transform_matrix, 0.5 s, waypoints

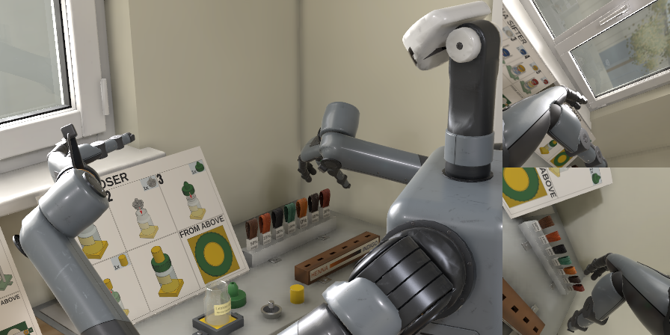R 458 -573 189, -17 -53 -83, 95 -30 0, 82, tips 17 -3 124, 28 95 125, 6 96 125, -13 40 67. L 626 45 439, -4 -99 12, -97 7 25, 96, tips 17 13 122, 29 -106 124, 6 -107 125, -18 -107 121. Camera -140 1105 839, 40 -86 -33, -91 -41 -3
right matrix: 0.254 0.953 -0.167 0.458 0.793 -0.304 -0.528 -0.573 -0.554 0.001 -0.833 0.189; gripper: 0.082; thumb: 0.017 -0.003 0.124; index: 0.028 0.095 0.125; middle: 0.006 0.096 0.125; ring: -0.013 0.040 0.067
left matrix: 0.253 -0.967 -0.039 0.626 0.105 0.067 -0.992 0.045 0.962 0.247 0.119 0.439; gripper: 0.096; thumb: 0.017 0.013 0.122; index: 0.029 -0.106 0.124; middle: 0.006 -0.107 0.125; ring: -0.018 -0.107 0.121

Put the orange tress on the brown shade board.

right matrix: 0.242 0.956 -0.163 0.539 0.776 -0.292 -0.559 -0.621 -0.582 0.008 -0.813 0.123; gripper: 0.042; thumb: 0.017 0.018 0.124; index: 0.026 0.072 0.125; middle: 0.006 0.073 0.125; ring: -0.013 0.040 0.068
left matrix: 0.254 -0.967 -0.038 0.627 0.105 0.067 -0.992 0.045 0.962 0.248 0.118 0.438
